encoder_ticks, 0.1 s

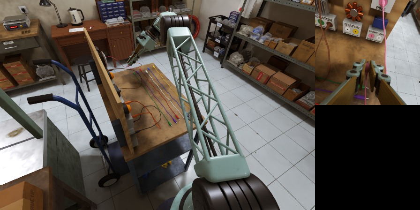R joints 19 72 39 44 85 55, 1079 -115 974, 6 71 -70, 99 4 13, 10. Torso joints 155. Camera 52 173 1585, 61 -31 -73, -46 -89 0
2265,2871,2487,2548,3016,2675,10,155

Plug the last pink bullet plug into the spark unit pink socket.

2250,2891,2523,2640,3009,2644,0,155
